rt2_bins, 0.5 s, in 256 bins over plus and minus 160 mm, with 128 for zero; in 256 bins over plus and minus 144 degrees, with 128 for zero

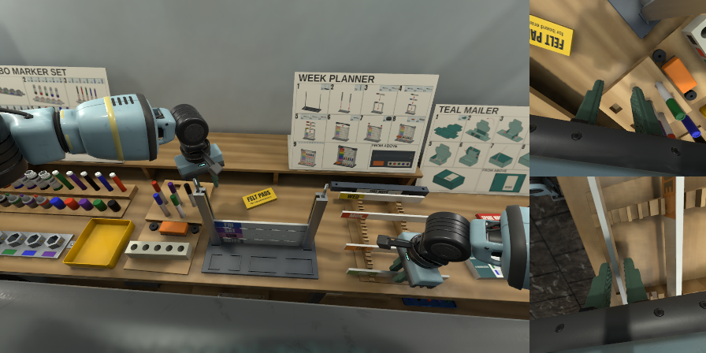R 326 -327 35, 0 1 -100, 100 0 0, 18. L 501 198 141, 0 0 -100, -54 84 0, 37. Base. Head 4 48. Camera 110 5 627, 67 5 -74, 7 -100 0

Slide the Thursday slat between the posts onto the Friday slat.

0 128 128 128 128 128 128 255 128 128 128 128 128 128 170 128 128 128 128 128
